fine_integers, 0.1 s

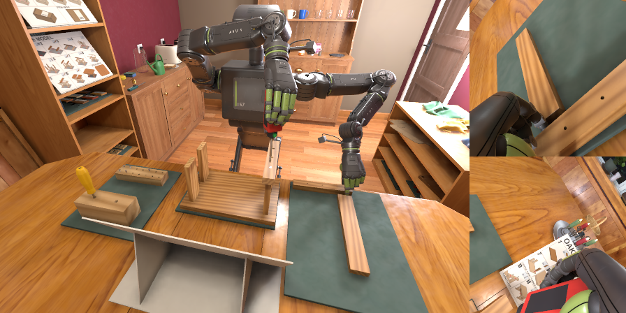R 488 139 1151, 8 -14 -99, 90 43 2, 36, tips 11 21 124, 21 71 125, 4 72 125, -13 74 121, -28 88 110. L 305 420 805, -1 14 -99, -100 -4 1, 29, tips 15 -17 124, 15 -78 125, 7 -43 74, -10 -40 66, -21 -39 60. Base. Camera 1055 164 1397, -81 -20 -56, -24 97 0
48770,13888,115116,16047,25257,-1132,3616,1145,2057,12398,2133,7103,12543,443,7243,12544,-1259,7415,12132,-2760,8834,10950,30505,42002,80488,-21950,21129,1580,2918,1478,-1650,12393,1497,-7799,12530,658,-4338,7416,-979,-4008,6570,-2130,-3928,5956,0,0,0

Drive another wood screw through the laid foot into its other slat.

48745,13910,115217,16042,25248,-1135,2126,1115,5155,11404,2020,5411,12031,380,6196,12236,-1224,7222,12047,-2665,8875,10969,30514,42011,79864,-21943,21139,1579,2866,1464,-1662,12393,1507,-7783,12532,659,-4339,7427,-983,-4000,6570,-2098,-3909,5973,-3,5,1
